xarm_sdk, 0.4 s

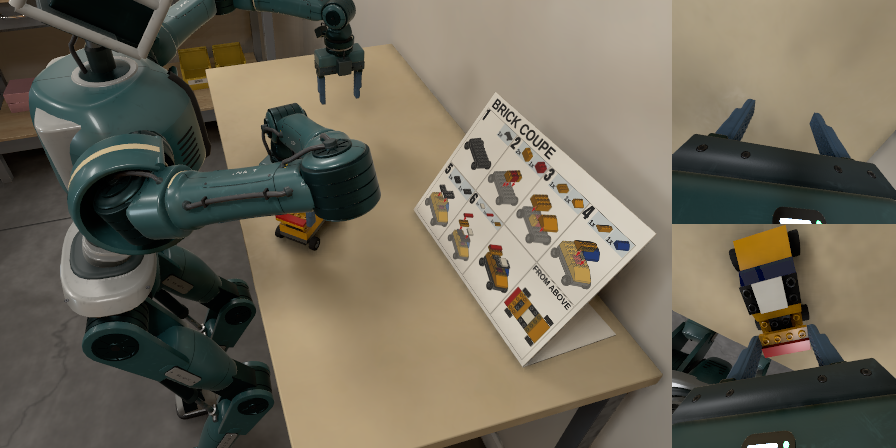R 300 -84 946, 1 0 -100, 72 -69 0, 63. L 502 282 973, 1 1 -100, 100 2 1, 78. Base. Camera 163 -866 1661, 20 70 -69, 96 -28 -1
right.set_servo_cartesian([300.2, -84.1, 945.8, 179.8, -0.3, 46.1])
right.set_gripper_position(489)
left.set_servo_cartesian([502.4, 281.6, 972.5, 179.5, -0.6, 91.3])
left.set_gripper_position(601)
base.move(0.0, 0.0, 0.0)

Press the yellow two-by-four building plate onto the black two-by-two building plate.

right.set_servo_cartesian([298.1, -85.4, 935.0, 180.0, 0.4, 46.1])
right.set_gripper_position(418)
left.set_servo_cartesian([502.6, 281.6, 972.4, 179.6, -0.5, 91.3])
base.move(0.0, -0.1, 0.0)
